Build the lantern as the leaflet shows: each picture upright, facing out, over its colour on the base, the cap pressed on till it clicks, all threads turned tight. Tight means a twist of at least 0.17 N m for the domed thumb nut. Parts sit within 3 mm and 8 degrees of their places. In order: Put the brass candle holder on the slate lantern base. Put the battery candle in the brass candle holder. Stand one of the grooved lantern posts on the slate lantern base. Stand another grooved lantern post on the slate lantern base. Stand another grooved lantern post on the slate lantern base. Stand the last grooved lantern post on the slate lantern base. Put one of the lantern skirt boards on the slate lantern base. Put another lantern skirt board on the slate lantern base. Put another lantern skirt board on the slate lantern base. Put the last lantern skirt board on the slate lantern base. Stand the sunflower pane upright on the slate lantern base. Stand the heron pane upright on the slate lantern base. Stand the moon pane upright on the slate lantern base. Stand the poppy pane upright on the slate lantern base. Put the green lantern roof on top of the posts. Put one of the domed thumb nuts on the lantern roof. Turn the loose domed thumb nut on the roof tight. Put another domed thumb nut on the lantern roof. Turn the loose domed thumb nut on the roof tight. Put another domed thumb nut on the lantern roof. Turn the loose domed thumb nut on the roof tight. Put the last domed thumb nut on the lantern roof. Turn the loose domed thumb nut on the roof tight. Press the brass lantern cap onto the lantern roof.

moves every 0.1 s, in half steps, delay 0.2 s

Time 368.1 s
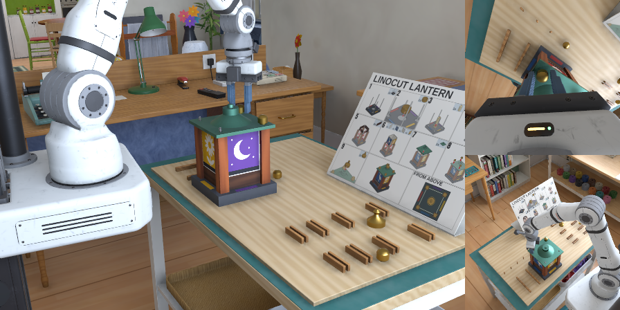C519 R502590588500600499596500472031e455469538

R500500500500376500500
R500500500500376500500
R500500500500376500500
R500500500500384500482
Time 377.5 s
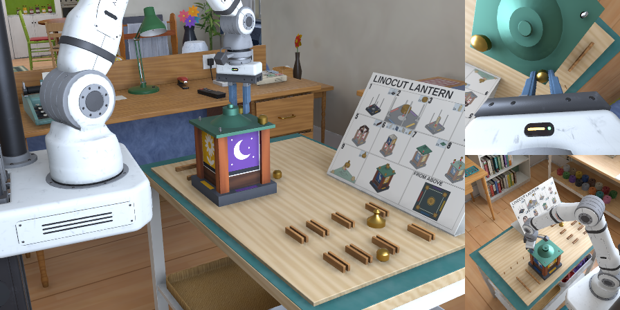C519 R502591588500600500410500544024e455469538

hold
R499500498500498500510
R499500498500498500507
hold
R499500498500500500500
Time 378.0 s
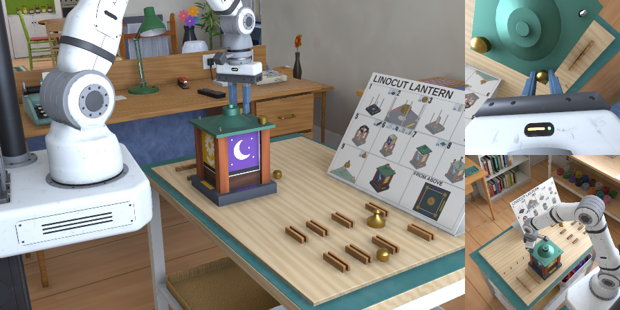C519 R502591588500600500411500545024e455469538

R500500500500492500500
R500500500500452500500
R500500500500406500500
R500498500500382500500
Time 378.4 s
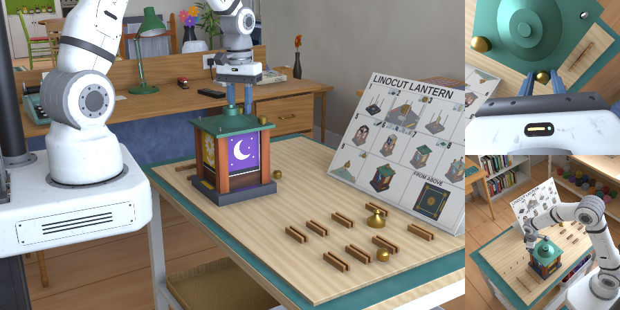C519 R502591588500600500408500540032e455469538

R500498500500378500500
R500500500500378500500
R500500500500376500500
R498500501500376500500
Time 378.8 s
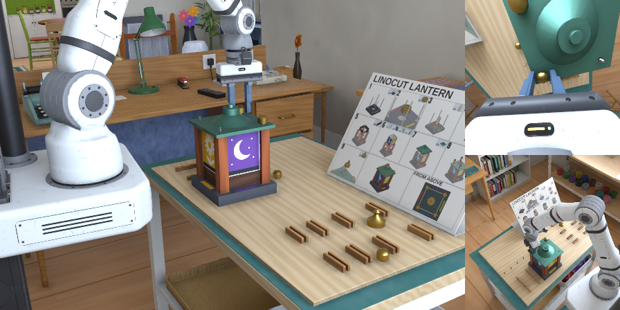C519 R502591588500600500408500460031e455469538

R498500501500378500500
R500500500500378500500
R500500500500376500500
R500500500500376500500
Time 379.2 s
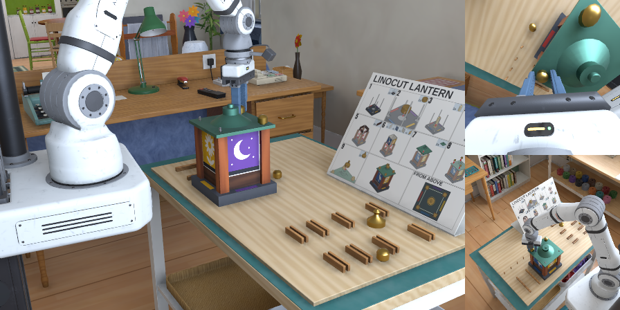C519 R502591588500600500472500404031e455469538

R499500498500378500500
R500498500500378500500
R500498500500376500500
R500500500500376500500
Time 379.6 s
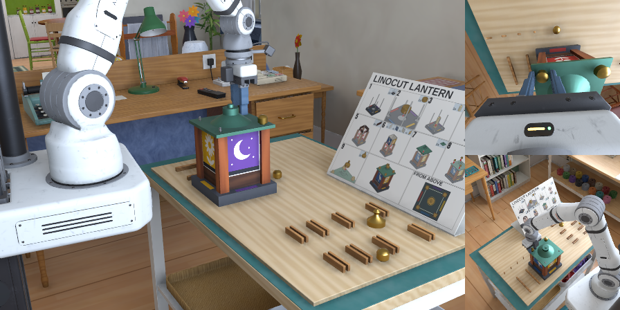C519 R502591588500600500556500417031e455469538

R500500500500378500500
R500500500500378500500
R500500500500376500500
R499500498500376500500
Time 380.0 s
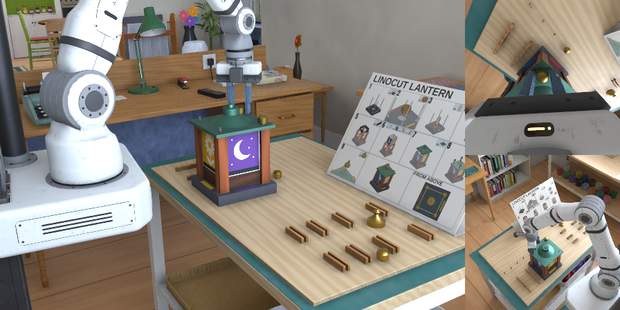C519 R502591588499600500600501490031e455469538

R500500500500386500482
R500500500500426500500
R500500500500470500500
hold
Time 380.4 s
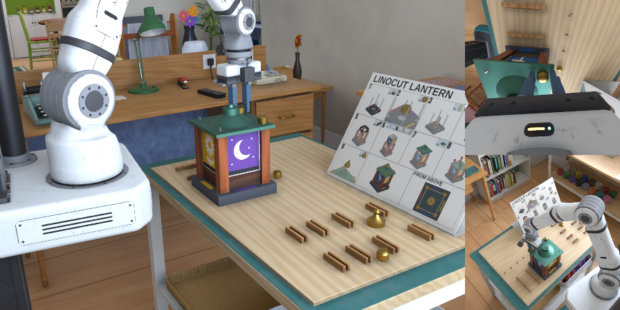C519 R502591588499600499575501567025e456469538

R500500500500508500500
R500500500500544500500
R500500500500584500500
R500500500500606500500
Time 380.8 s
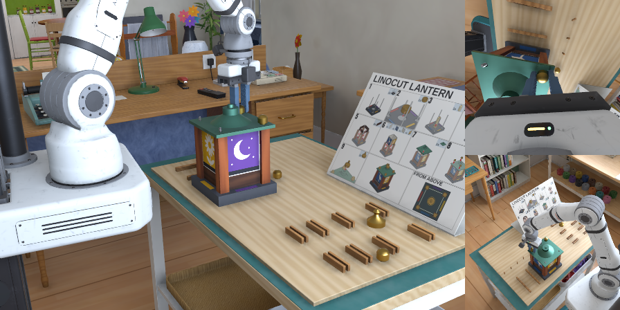C519 R502591588499600499578501562023e456469538

R500500500500610500500
R500500500500610500500
R500500500500610500500
R500500500500610500500
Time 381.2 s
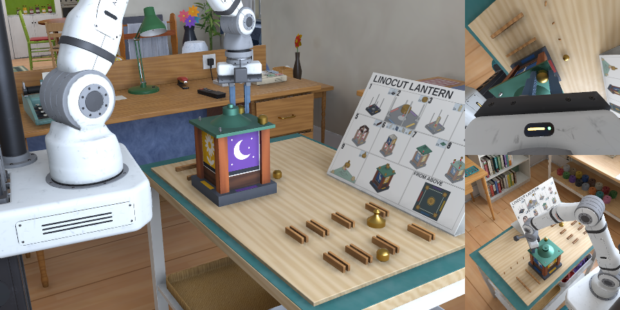C519 R502591588499600500600501500023e456469538

R500500500498610501500
R500500500498610501500
R500500500500610500500
R500500500499610498500
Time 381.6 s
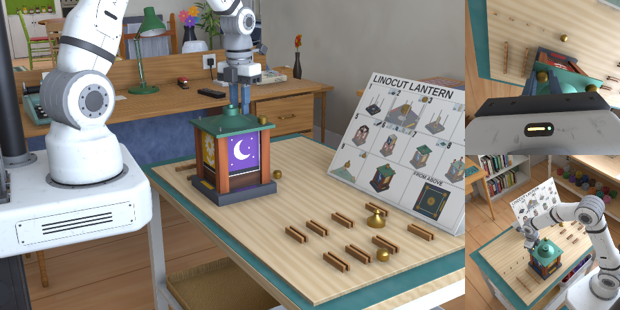C519 R502591588499600499563500423023e456469538

R500500500500610500500
R499500498500610500500
R499500498500610500500
R499500498500610500500
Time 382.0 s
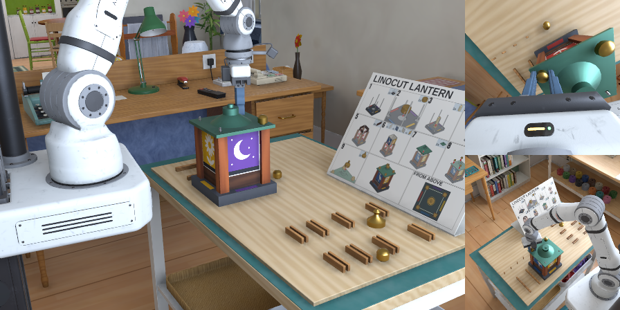C519 R502591588500600500500500400023e456469538

R499500498500608500500
R499500498500596500500
R499500498500582500500
R499500498500562500500
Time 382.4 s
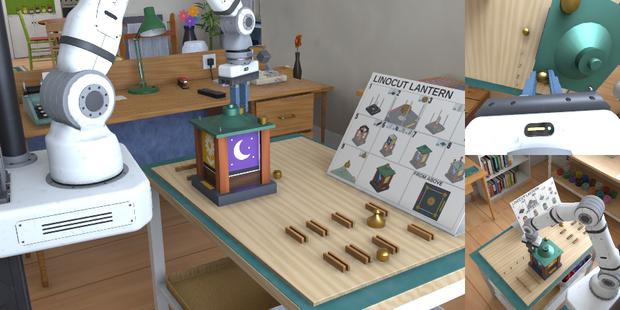C519 R502591588500600500430500428023e455469538

R499500498500544500500
R499500498500530500500
R499500498500522500500
R499500498500516500500
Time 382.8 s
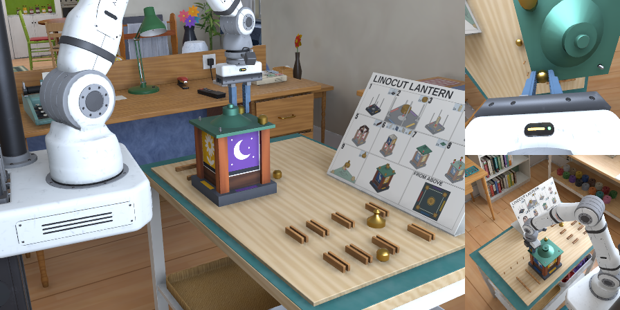C519 R502591588500600500408500462023e455469538

R499500498498512501500
hold
hold
R499500498500502500500
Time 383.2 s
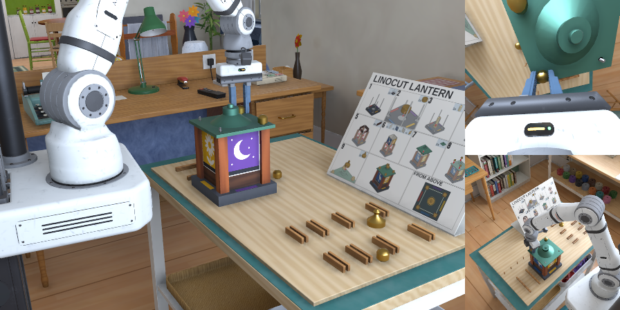C519 R502591588500600499404499471023e456469538

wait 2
R499500498500522500500
R499500498500540500500
R500500500500532500500
R500500500500514500500
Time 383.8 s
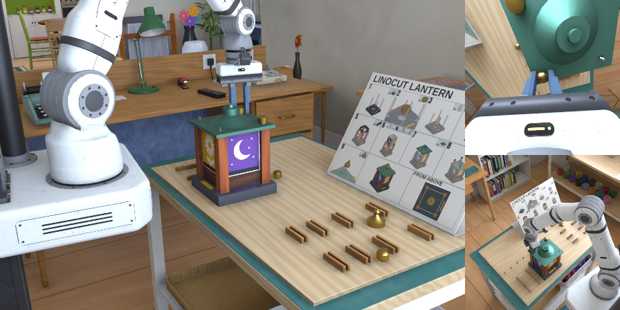C519 R502591588500600499403500477023e456469538

hold
hold
R500500500500502500510
hold
hold
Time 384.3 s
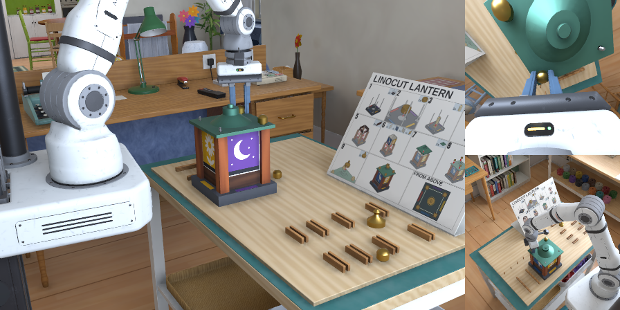C519 R502591588500600499401500490023e456469538

hold
hold
hold
R500478500
R501454496500498500500
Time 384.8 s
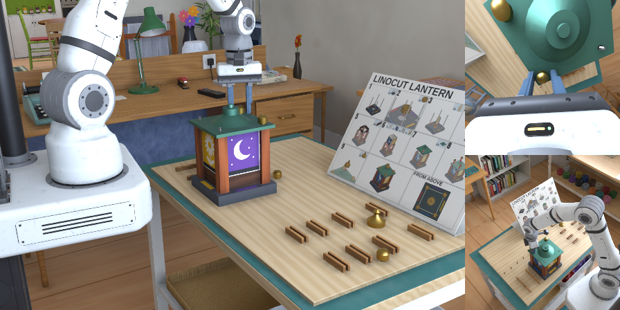C519 R502591588500600499400500491033e456469538

R511430478500490500500
R525426456500480500508
R544454426500466500500
R558492401500452500500
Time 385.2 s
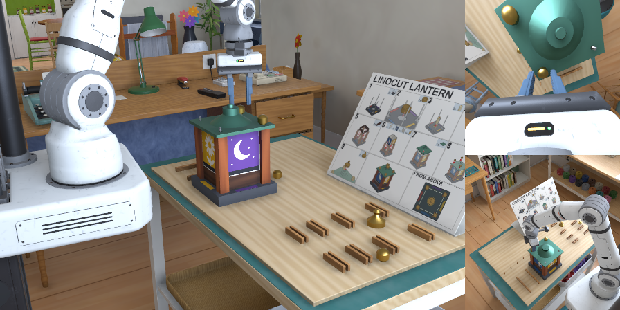C519 R503583586500600499401500488033e452466534

R567518388500446500500
R567524388500446500500
R565528389500446500500
R565530389498446499500
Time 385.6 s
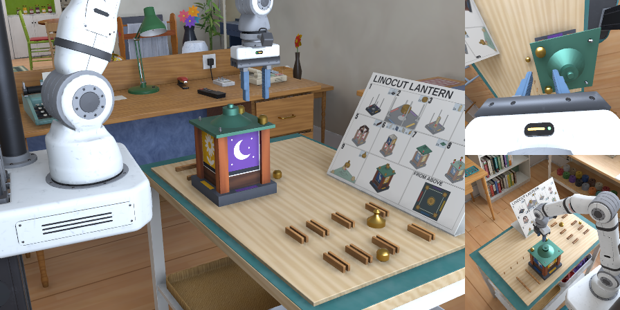C519 R514579568499600500409500459041e453464525

R567534388498446499500
R567536388498446499500
R565538389500446500500
R565540391500448500500
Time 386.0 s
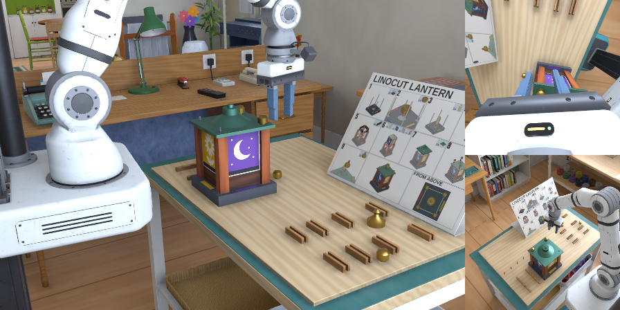C519 R527585545499600500431500428041e461466519

R563544391499448498500
R563546391498448499500
R563548391498448499500
R564552393498448499500
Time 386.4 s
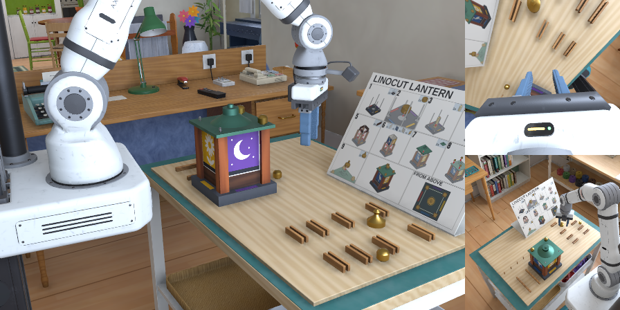C519 R540593523499600501462500407041e473471511

R565554395499448498500
R563554396500450500500
R561556396500450500500
R560562401498452499500
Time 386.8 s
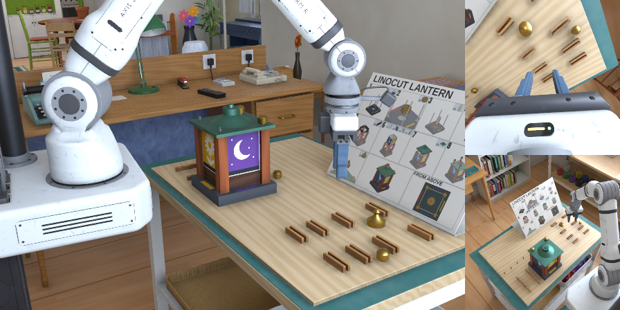C519 R553603501499600500499500400041e486480502

R551572415498458499500
R538578436499468498500
R523570463499482498500
R510552485499492498500
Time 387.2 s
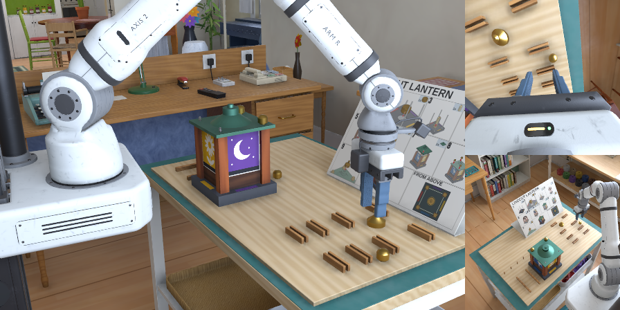C519 R566618479499600500534501406041e501496489

R504526499
R500510500
hold
hold
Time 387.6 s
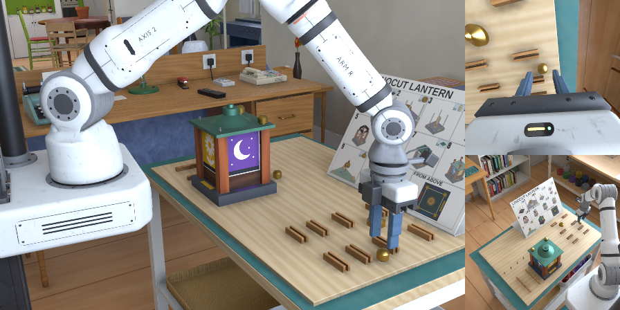C519 R568627476499600500540501408041e504501487

R501516502
R501534502
R501544502
R500538500
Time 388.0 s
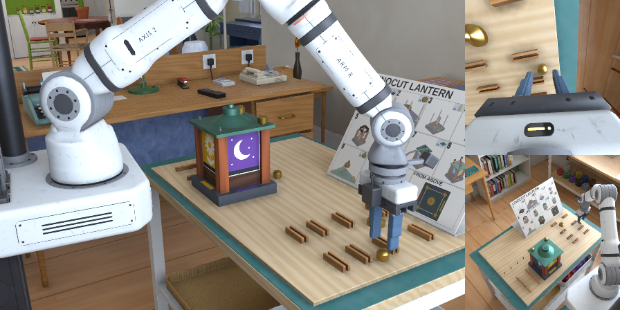C519 R568629476500600500540500408041e506503487

R500522500
hold
R500500500
R500500500500500500473
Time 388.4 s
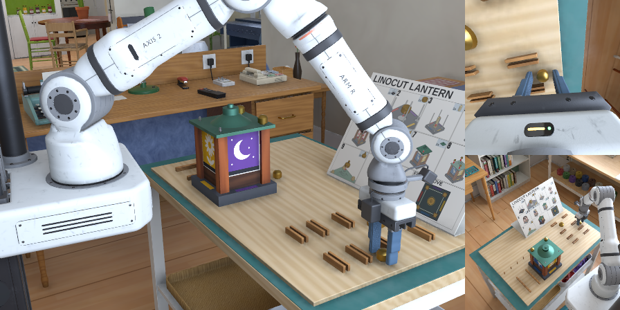C519 R568636476500600500540500408041e508506487

hold
hold
hold
hold
